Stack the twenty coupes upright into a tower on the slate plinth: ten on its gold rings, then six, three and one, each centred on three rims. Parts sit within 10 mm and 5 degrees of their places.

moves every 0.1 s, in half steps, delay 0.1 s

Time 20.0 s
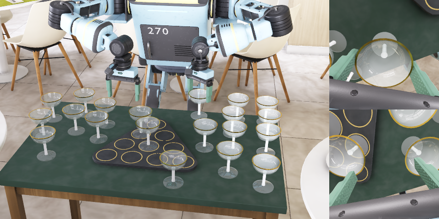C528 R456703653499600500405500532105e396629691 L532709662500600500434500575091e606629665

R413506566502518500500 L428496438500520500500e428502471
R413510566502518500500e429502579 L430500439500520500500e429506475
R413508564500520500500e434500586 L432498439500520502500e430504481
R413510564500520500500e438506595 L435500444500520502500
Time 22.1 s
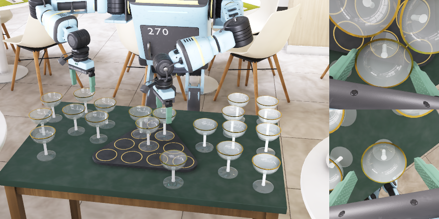C528 R413707685500600500423500563105e363633740 L498715634500600499464501593101e568636656

hold
hold
hold
L500476500
L504454503e510466502
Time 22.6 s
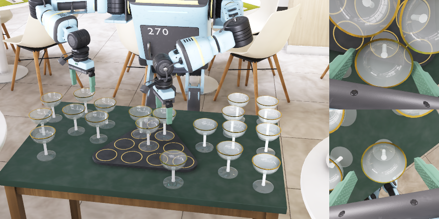C528 R413707685500600500423500563105e363633740 L498715634500600499464501593100e568636656

L522452512500496500500e530466501
L544464524500490500506e552472503
L567476532500486500500e572474509
L579478536500484500500
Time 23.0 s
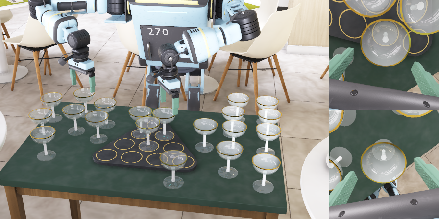C528 R413707685500600500423500563105e363633740 L505705637500600499460501592106e575630656

L586490542502484500500
L592496543502484500500
L594498545500484498500
L595502548500482498500e593490539
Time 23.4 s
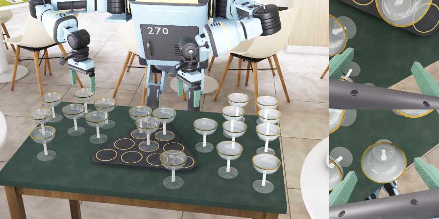C528 R413707685500600500423500563105e363632740 L524703647499600499449500586106e594626660

L597504548502482500500
L597506546502484500500
L597510546500484498500
L595510546500484498500
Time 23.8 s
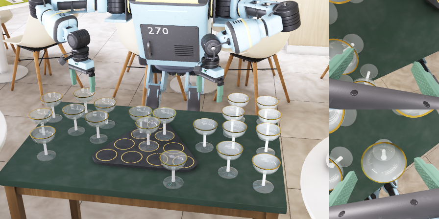C528 R413707685500600500423500563105e363632740 L546704657499600499438500579106e615626671

L593510547502482498500
L590510544502482500500
L580510539500484500500
L567510534500484498500
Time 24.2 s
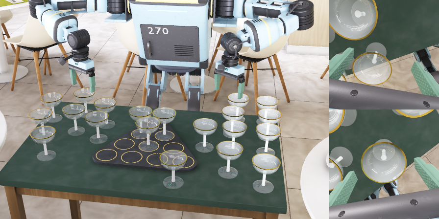C528 R413707685500600500423500563105e363632740 L568706668499600499427500568106e638631693

L546508525502488498500
L528504515502492500500
L513502506500496500500
hold
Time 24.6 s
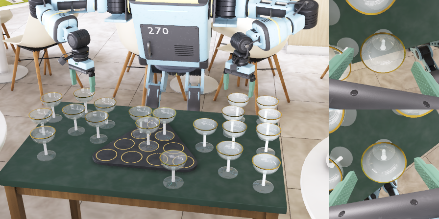C528 R413707685500600500423500563105e363632740 L575707672500600500423500563106e643633702

hold
hold
L500516498
L501534496
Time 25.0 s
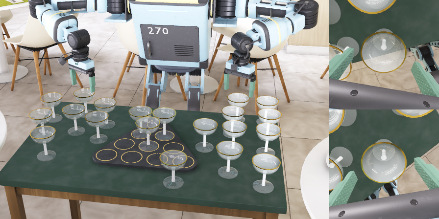C528 R413707685500600500423500563105e363632740 L575709671500600500423500563106e643633702

L500540498
L500538500e492502486
L500528500
L500516498
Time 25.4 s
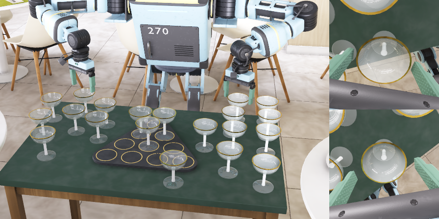C528 R413707685500600500423500563105e363632740 L575716671500600500423500563106e642634699

L500508500
hold
hold
L500500500500500498479
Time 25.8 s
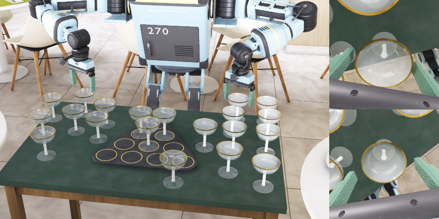C528 R413707685500600500423500563105e363633740 L575718671500600500423500563106e641635699

hold
L500500500500500500500
hold
hold
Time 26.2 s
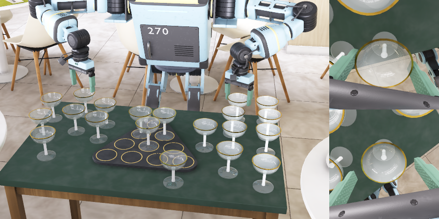C528 R413707685500600500423500563105e363633740 L575718671500600500423500563092e641635698

L500500500500500500493
L500500500500500500504
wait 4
L500482500
L496466499
L472464497500496500500
L446470496500490500500
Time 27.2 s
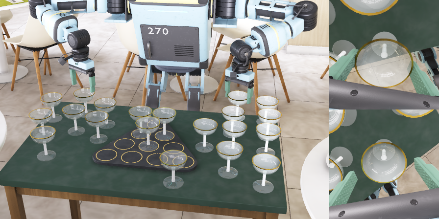C528 R413707685500600500423500563105e363633740 L574713671500600500422500563091e641633697

L422478494500486500500
L408484494500484500500e429482410
L399490494498484500500e417484408
L394492491498484502500e404490414
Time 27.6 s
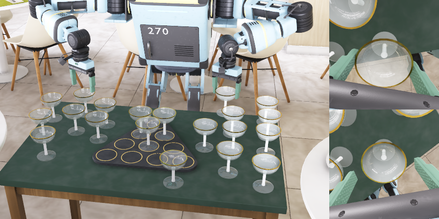C528 R413707685500600500423500563105e363632740 L556709670501600500416500554091e626630679

L392496491500484502500e398492421
L392498491500482500500
L392496491500482500500
L392498491500484502500
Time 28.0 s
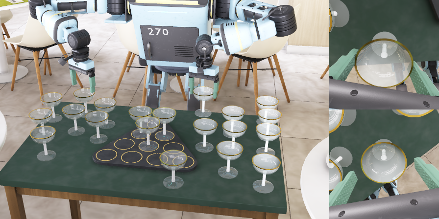C528 R413708685500600500423500563105e363633740 L536708668501600500410501544091e608629666

L392502489500484502500e397506463
L393502485498484502500e393504473
L397502484498484502500e402508480
L404502483500484502500e409510488
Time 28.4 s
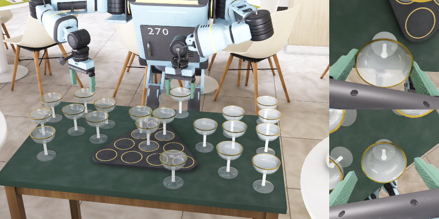C528 R413707685500600500423500563105e363633740 L512708666501600500405500532091e584631657

L418502479500482500500
L431500476498484502500
L457502478500488502500
L479500482500492502500
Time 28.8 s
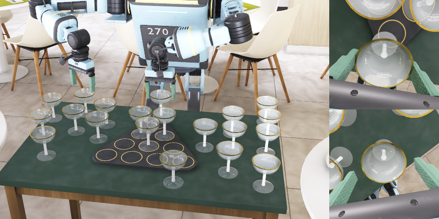C528 R413707685500600500423500563105e363633740 L493709661500600500402500520091e566633656

L492500488
hold
hold
hold
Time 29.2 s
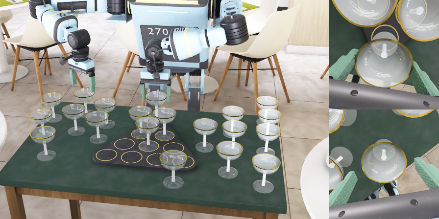C528 R413707685500600500423500563105e363633740 L490709659500600500401500516091e564634656

R500518500 L499508494
R500534500 L498518487502500498500
R500540498 L498524487
R500538498 L500522490
